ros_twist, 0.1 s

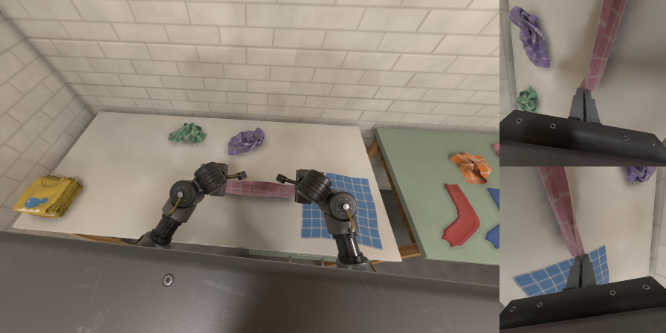R 463 -146 947, 45 0 -89, 89 1 45, 2. L 460 144 948, 45 1 -89, -89 -1 -45, 2. Base. Head 6 57. Camera 119 7 1598, 54 5 -84, 10 -99 0

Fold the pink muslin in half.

right_twist: {linear: {x: -0.081, y: 0.000, z: -0.045}, angular: {x: 0.02, y: -0.15, z: -0.01}}
right_gripper: {position: 0.000}
left_twist: {linear: {x: -0.078, y: 0.000, z: -0.045}, angular: {x: -0.03, y: -0.14, z: 0.01}}
left_gripper: {position: 0.000}
cmd_vel: {linear: {x: 0.000, y: 0.000}, angular: {z: 0.00}}
head: {pan: 0.00, tilt: 0.00}
